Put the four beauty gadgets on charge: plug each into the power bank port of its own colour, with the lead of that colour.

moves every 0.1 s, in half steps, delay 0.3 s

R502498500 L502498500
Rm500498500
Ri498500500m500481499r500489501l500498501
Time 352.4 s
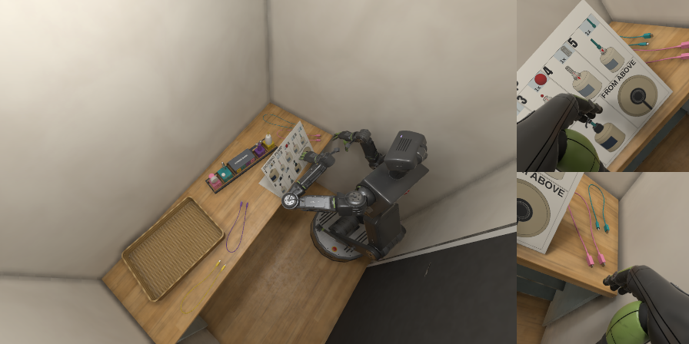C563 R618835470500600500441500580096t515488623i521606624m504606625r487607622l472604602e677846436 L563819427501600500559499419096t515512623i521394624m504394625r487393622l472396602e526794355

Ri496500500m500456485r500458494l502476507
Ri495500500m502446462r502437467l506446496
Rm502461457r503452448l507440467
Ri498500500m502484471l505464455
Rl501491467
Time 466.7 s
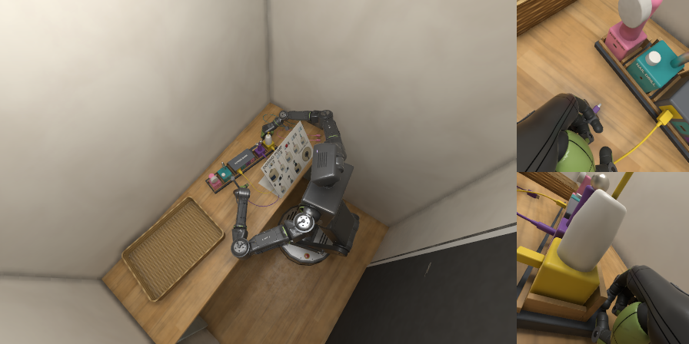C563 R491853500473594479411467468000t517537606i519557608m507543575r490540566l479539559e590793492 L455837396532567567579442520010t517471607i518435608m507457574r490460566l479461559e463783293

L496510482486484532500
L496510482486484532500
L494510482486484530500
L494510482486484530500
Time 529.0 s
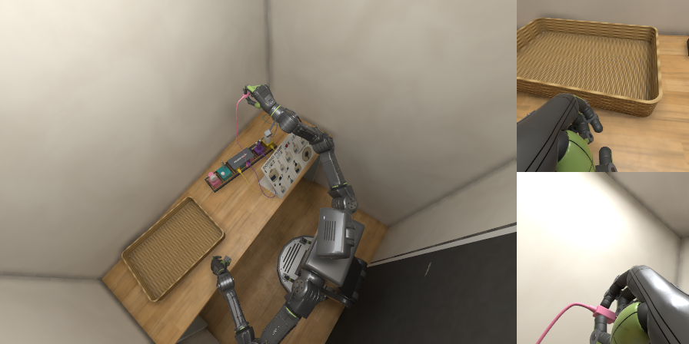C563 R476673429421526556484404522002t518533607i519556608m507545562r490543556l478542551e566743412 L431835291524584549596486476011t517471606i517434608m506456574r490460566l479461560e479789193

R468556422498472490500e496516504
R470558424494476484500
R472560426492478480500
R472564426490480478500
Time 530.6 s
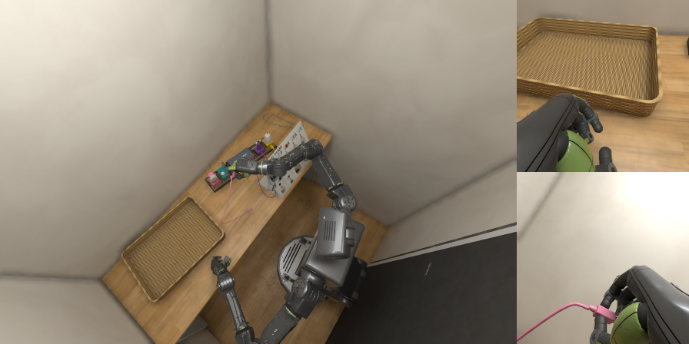C563 R455733366423564496437424515002t518533607i519556608m507545562r490543556l478542551e555758413 L431835291524584549596486476011t517471606i517434608m506456574r490460566l479461560e479789193

R520564476496496486500
R516544484496498490500
R510526490
R506510496500500498500
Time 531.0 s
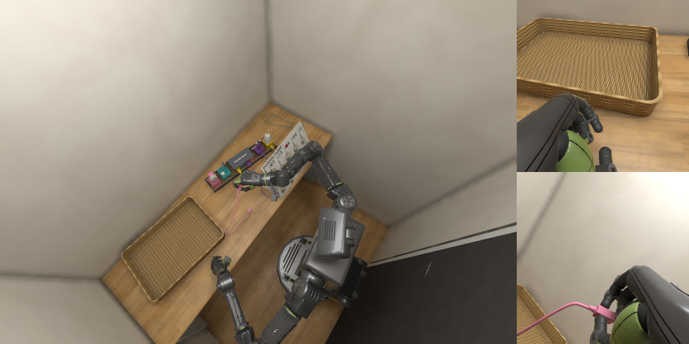C563 R460753359432572492427433516002t518533607i519556608m507545562r490543556l478542551e556764415 L431835291524584549596486476011t517471606i517434608m506456574r490460566l479461560e479789192

hold
hold
hold
R504498500
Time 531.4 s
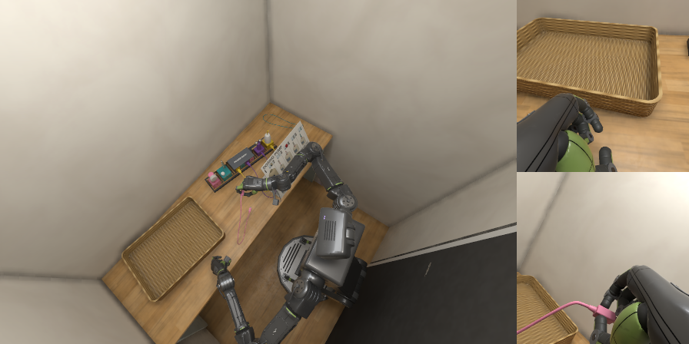C563 R462760356435575491424437516002t518533607i519556608m507545562r490543556l478542551e556766415 L431835291524584549596486476011t517471606i517434608m506456574r490460566l479461560e479789193

hold
hold
hold
hold
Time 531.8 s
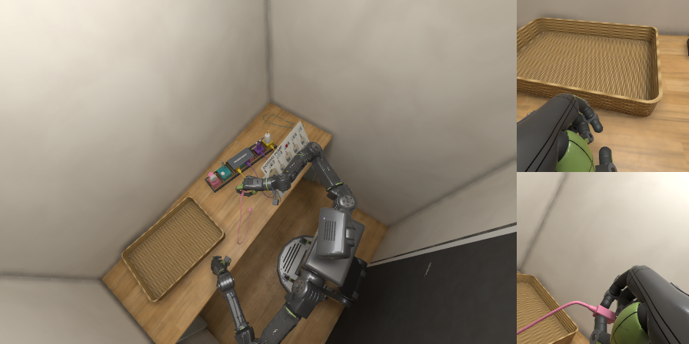C563 R462760356435576491424437516002t518533607i519556608m507545562r490543556l478542551e556766415 L431835291524584549596486476011t517471606i517434608m506456574r490460566l479461560e479789193

hold
hold
hold
hold
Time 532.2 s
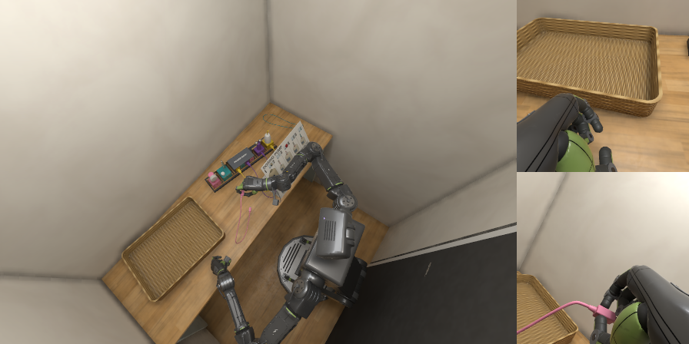C563 R462760356435576491424437516002t518533607i519556608m507545562r490543556l478542551e556766415 L431835291524584549596486476011t517471606i517434608m506456574r490460566l479461560e479789193

hold
R502506502500500498500
R500518502
R494536500498498494500
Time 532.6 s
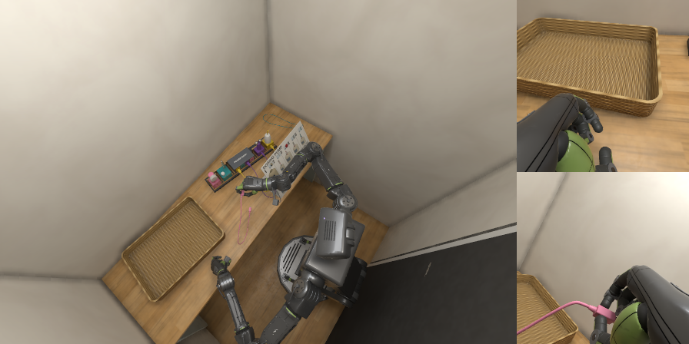C563 R462760356435576491424437516002t518533607i519556608m507545562r490543556l478542551e556766415 L431835291524584549596486476011t517471606i517434608m506456574r490460566l479461560e479789193

R492554500496496492500
R488572500496494490500
R486586502498494488500e498536498
R484594500498494486500e498534498
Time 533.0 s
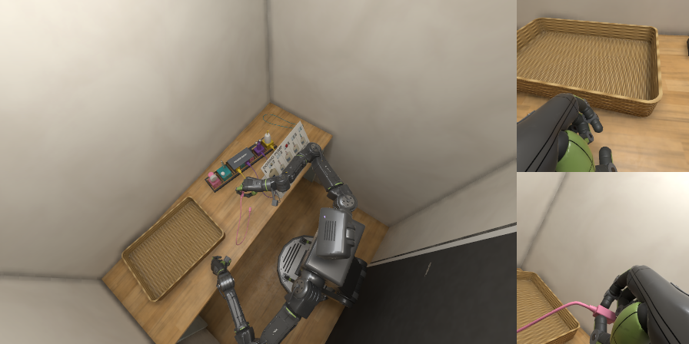C563 R461764356437577490422439516002t518533607i519556608m507545562r490543556l478542551e555768415 L431835291524584549596486476011t517471606i517434608m506456574r490460566l479461560e479789193

R484596500496494484500
R484596500496494486500
R482596500496496486500
R480594504498496484500
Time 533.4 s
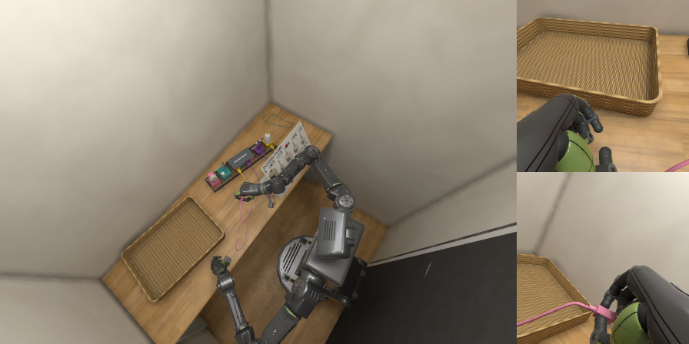C563 R458783356445582486417447514002t518533607i519556608m507545562r490543556l478542551e555776415 L431835291524584549596486476011t517471606i517434608m506456574r490460566l479461560e479789193

R476590512500498482500e486522490
R470584522502502478500e476510486
R464580530502504476500e468506482
R460574534504506476500
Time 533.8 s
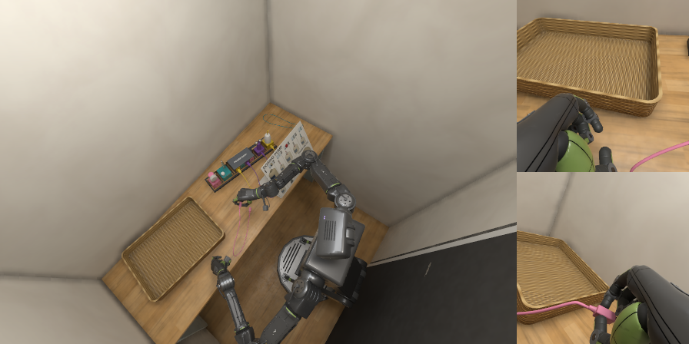C563 R453804356456588482410457512002t518533607i519556608m507545562r490543556l478542551e553785413 L431835291524584549596486476011t517471606i517434608m506456574r490460566l479461560e479789193

R460572538506506474500
R460572538506508474500
R462572536504508476500
R466570530502508478500
